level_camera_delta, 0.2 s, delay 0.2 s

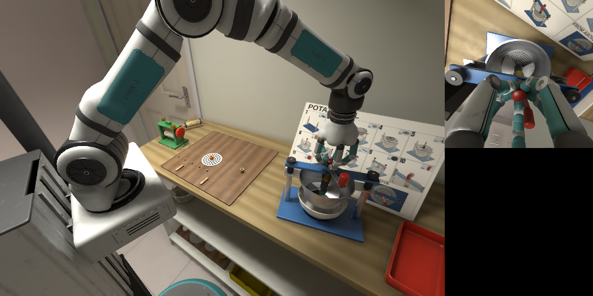R 301 419 493, 2 100 1, 39 0 -92, 16, tips 0 -14 144, 15 -2 144, 11 12 144, -10 14 144, -14 -7 143. Base. Camera 1650, -5 56 83, 100 10 0

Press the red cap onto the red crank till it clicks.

R498509501500500502485t500518489i473507481m482479482r517477482l525511482 B500500500
